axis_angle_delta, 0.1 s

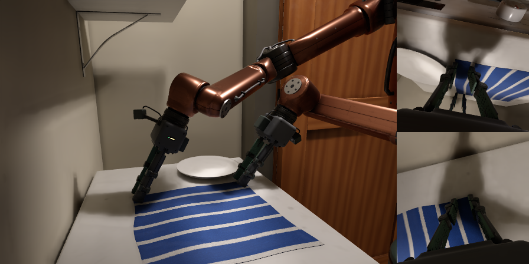R 810 -179 26, 49 3 -87, 6 -100 0, 30. L 537 -194 26, 56 -6 -82, 10 99 0, 30. Camera 800 416 290, -22 -95 -21, -97 23 -2

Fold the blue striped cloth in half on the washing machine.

right position: 0.0 0.0 -0.3; rotation: 0.76 0.60 -0.24 0.1
left position: 0.0 0.0 -0.3; rotation: 0.70 0.71 0.00 0.1; gripper: 3.0
